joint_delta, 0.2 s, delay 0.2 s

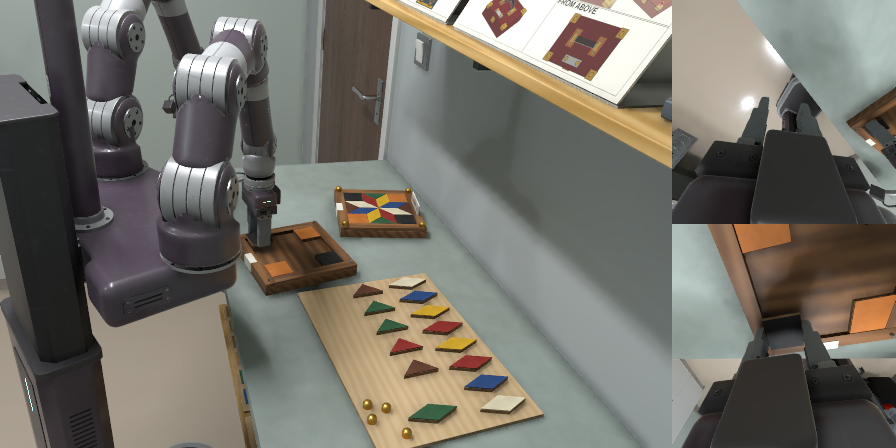R joints -44 27 40 89 0 24 56, 330 73 50, 0 0 -100, -19 -98 0, 49. L joints 35 16 16 119 1 28 -18, 325 370 159, 1 0 -100, 30 -95 1, 42. Torso joints 773. Base. Camera -314 -972 756, 56 67 -48, 79 -61 6

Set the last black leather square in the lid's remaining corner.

R500508504496500492499494 B500500500
